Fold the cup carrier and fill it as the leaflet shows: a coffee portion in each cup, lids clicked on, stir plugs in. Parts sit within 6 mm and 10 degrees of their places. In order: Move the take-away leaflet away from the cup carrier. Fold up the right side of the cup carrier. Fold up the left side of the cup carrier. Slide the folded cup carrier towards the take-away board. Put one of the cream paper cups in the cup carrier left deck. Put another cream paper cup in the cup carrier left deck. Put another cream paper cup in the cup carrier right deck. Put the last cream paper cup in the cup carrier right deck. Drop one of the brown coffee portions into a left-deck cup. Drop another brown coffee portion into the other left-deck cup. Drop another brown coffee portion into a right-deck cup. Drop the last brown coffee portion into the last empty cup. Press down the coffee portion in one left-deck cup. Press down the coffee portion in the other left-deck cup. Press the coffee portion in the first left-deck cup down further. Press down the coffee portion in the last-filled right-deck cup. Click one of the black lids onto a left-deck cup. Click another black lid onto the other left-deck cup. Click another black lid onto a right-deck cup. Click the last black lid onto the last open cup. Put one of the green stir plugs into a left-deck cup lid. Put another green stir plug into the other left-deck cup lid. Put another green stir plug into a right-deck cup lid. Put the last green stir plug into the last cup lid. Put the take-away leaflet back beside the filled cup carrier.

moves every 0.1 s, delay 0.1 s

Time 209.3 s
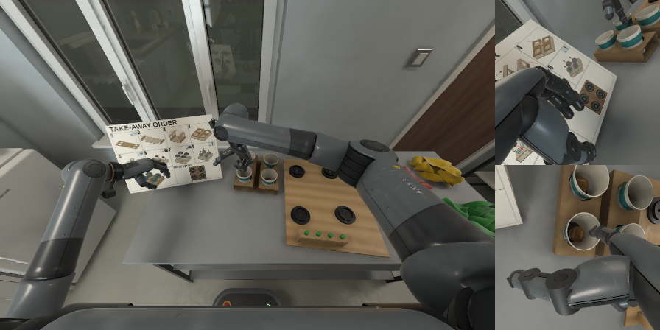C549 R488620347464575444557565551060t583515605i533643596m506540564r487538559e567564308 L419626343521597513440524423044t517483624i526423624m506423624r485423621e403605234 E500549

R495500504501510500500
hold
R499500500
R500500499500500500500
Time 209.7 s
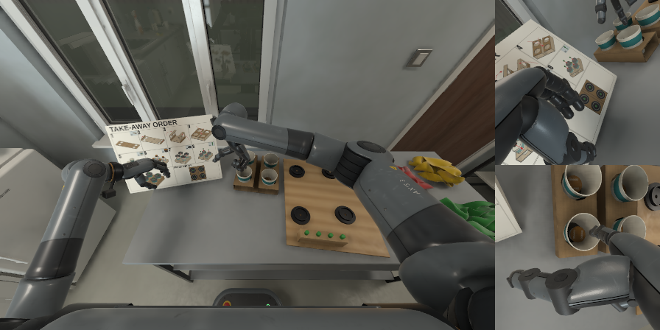C549 R486620348458575450563564544060t583515605i533643596m506540564r487538559e566564308 L419626343521597513440524423044t517483624i526423624m506423624r485423621e403605234 E500549

R500500500
R500501499
R501510497500500501500
R502520495
R502525496e503508497
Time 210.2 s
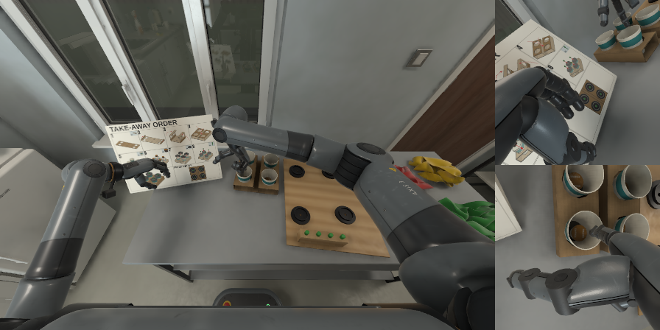C549 R486623347457575450563565544060t583515605i533643596m506540564r487538559e566565308 L419626343521597513440524423044t517483624i526423624m506423624r485423621e403605234 E500549

R501527498
R500527500
R500524499
R501516500
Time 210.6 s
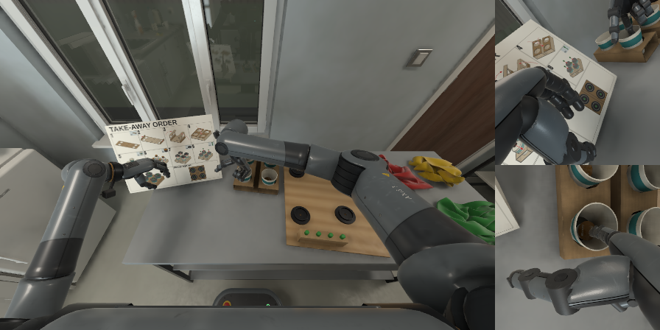C549 R486634346457575449563565543060t583515605i533643596m506540564r487538559e566569307 L419626343521597513440524423044t517483624i526423624m506423624r485423621e403605234 E500549

R500508500
R500504500
hold
hold
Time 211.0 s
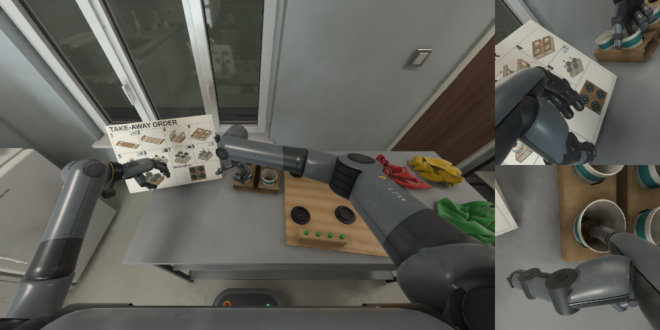C549 R486638347457575450563565544060t583515605i533643596m506540564r487538559e565572306 L419626343521597513440524423044t517483624i526423624m506423624r485423621e403605234 E500549

R499500501
R498500502
R497500503i500499500
R497500503i500499501
hold
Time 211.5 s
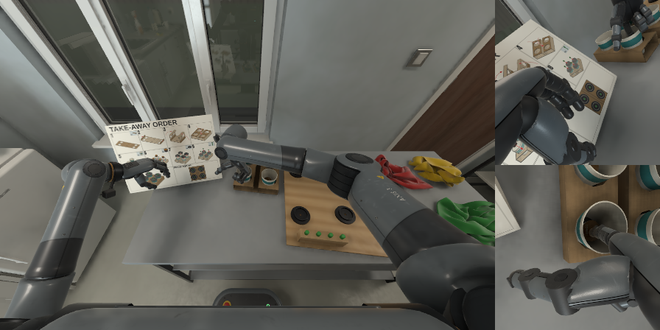C549 R486638347457575450563565544060t583515605i533643596m506540564r487538559e563571306 L419626343521597513440524423044t517483624i526423624m506423624r485423621e403605234 E500549

hold
hold
R500487500
R500472500
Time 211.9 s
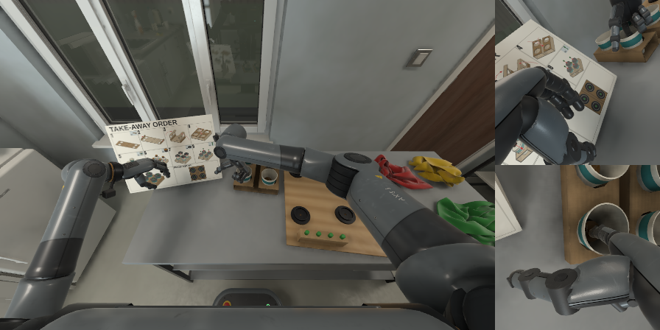C549 R485638348457575450563565544060t583515605i533642597m506540564r487538559e563571306 L419626343521597513440524423044t517483624i526423624m506423624r485423621e403605234 E500549

R502461501i500501500
R507459500
R524471498e526487500
R541488495e540493494
